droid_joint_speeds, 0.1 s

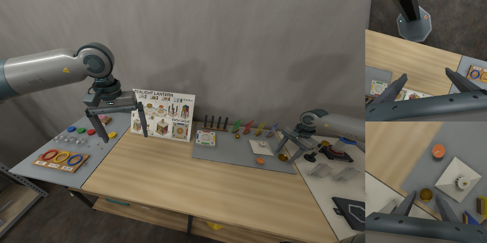R joints 88 88 -103 96 -92 75 -87, 443 -658 34, 0 -1 -100, 100 9 0, 66. L joints 104 33 -83 114 -73 98 -97, 510 115 282, 0 0 -100, 0 100 0, 128. Torso joints 725. Base. Camera 139 -20 613, 77 -16 -62, -21 -98 0

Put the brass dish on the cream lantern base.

[-0.01, 0.01, 0.00, 0.02, -0.01, -0.01, 0.02, 0.48, 0.00, 0.00, 0.00, 0.00, 0.00, 0.00, 0.00, 0.00, 0.000, 0.000, 0.000, 0.00]
